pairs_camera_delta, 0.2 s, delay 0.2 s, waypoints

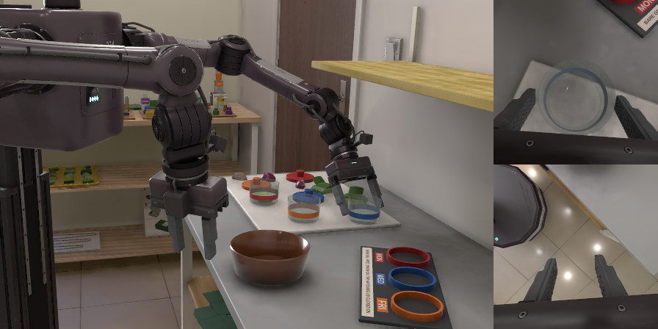R -83 130 904, 5 91 41, 91 13 -40, 46. L 282 103 1398, 27 92 -27, -87 11 -49, 98. Base. Camera 490, 2 -97 -25

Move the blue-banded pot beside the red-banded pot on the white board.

R: position x=+0 y=-1 z=+1 rotation rx=+0.8 ry=-0.3 rz=-0.2 grip=+1 | L: position x=+3 y=+3 z=-6 rotation rx=+0.2 ry=-0.1 rz=+0.1 grip=-22 | base forward=+0 left=+0 turn_left=+0.0
